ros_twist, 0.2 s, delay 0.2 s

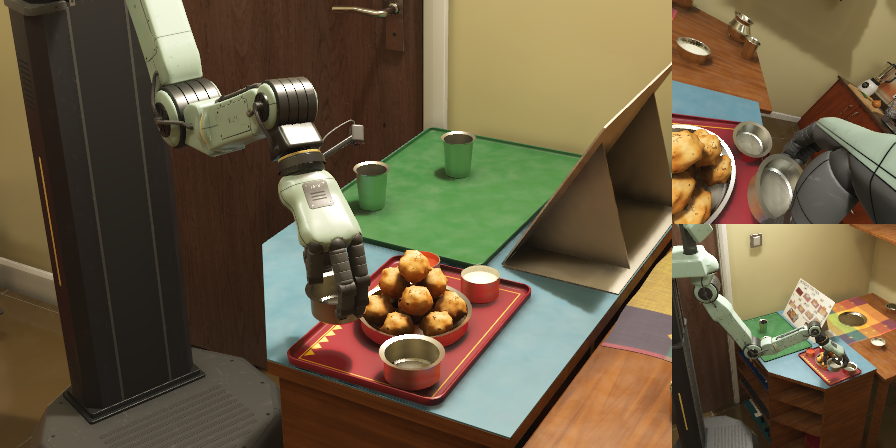R 724 -60 107, -1 1 -100, 96 -29 -1, 75, tips 20 9 149, 31 104 150, 8 102 150, -13 51 67. Camera 1797 -844 861, -72 53 -44, 60 80 -3

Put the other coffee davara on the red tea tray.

twist: {linear: {x: 0.005, y: -0.006, z: -0.105}, angular: {x: 0.00, y: 0.00, z: 0.00}}
gripper: {position: 0.060}
thumb: {thumb_x: 0.000, thumb_y: 0.000, thumb_z: 0.000}
index: {index_x: 0.000, index_y: 0.000, index_z: 0.000}
middle: {middle_x: 0.000, middle_y: 0.000, middle_z: 0.000}
ring: {ring_x: 0.000, ring_y: 0.000, ring_z: 0.000}
